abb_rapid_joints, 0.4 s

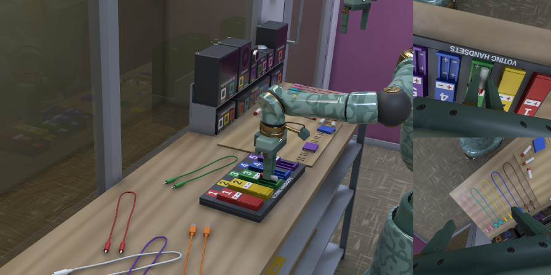R joints 140 38 -104 99 -99 118 -151, 479 -185 1109, 0 0 -100, 19 98 0, 110. L joints 109 106 -105 96 118 -99 31, 316 622 856, 0 0 -100, -17 99 0, 13. Torso joints 242. Base. Camera -379 1810 1555, 56 -73 -40, -78 -62 4
T_ROB_R: MoveAbsJ [139.8,38.5,-104.3,98.6,-99.3,117.7,-150.9], vmax, fine, tool0;
T_ROB_R: g_MoveTo 110.0;
T_ROB_L: MoveAbsJ [109.2,105.8,-105.1,96.3,117.6,-98.8,31.1], vmax, fine, tool0;
T_ROB_L: g_MoveTo 12.8;
Set_torso [242.1];
Set_base [0.0,0.0,0.0];

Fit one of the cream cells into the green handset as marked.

T_ROB_R: MoveAbsJ [139.8,38.4,-104.3,98.5,-99.3,117.7,-150.9], vmax, fine, tool0;
T_ROB_L: MoveAbsJ [108.6,105.2,-107.1,95.4,116.3,-95.4,29.3], vmax, fine, tool0;
T_ROB_L: g_MoveTo 8.4;
